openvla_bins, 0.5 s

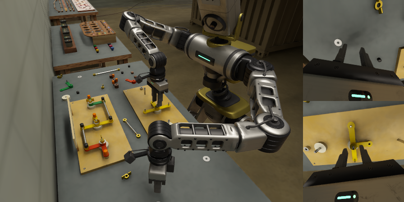R 26 2 975, 1 82 57, -50 -49 71, 37. L 22 260 659, 0 82 58, 12 -57 81, 40. Base. Camera 1496, -1 -82 -58

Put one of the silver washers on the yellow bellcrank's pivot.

105 98 167 128 128 128 85 127 158 105 127 128 127 92 128 128 128
